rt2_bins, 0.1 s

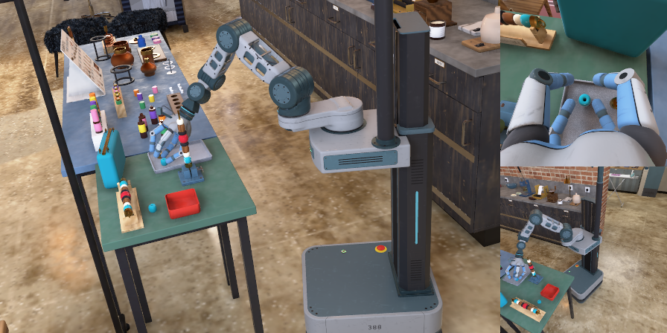R 722 -54 55, 61 34 -71, -9 -86 -50, 54, tips 0 -36 158, 36 0 157, 0 37 158, -37 0 158. Base. Camera 173 1872 1013, 10 -87 -47, -99 -5 -12

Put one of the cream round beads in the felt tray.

0 116 128 140 128 128 126 168 128 128 128 128 128 128 128 128 128 128 128 128 128 128 128
